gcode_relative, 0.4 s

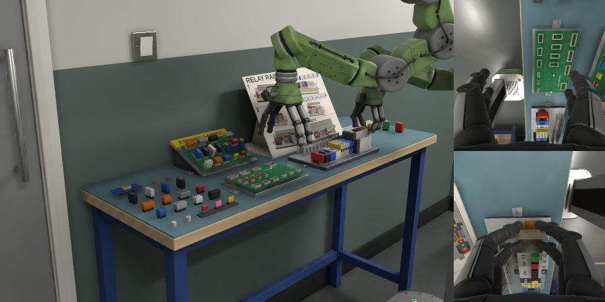R 330 -1 76, 2 1 -100, -100 1 -2, 18, tips 18 -17 147, 18 17 146, -18 18 144, -18 -17 145. L 276 517 165, 1 0 -100, 100 -4 1, 126, tips 18 74 147, 18 -74 147, -18 -74 147, -18 74 147. Base. Camera -623 1595 545, 69 -66 -29, -69 -72 -1

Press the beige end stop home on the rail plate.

T1 G91 G1 X0.3 Y-0.5 Z5.3 A0.0 B0.0 C0.0 S29.3
T1 M100 (thumb) 0.0 -6.2 0.5
T1 M100 (index) 0.0 7.1 -0.1
T1 M100 (middle) 0.0 8.2 1.5
T1 M100 (ring) 0.0 -8.9 1.9
T2 G91 G1 X-0.3 Y-0.3 Z0.2
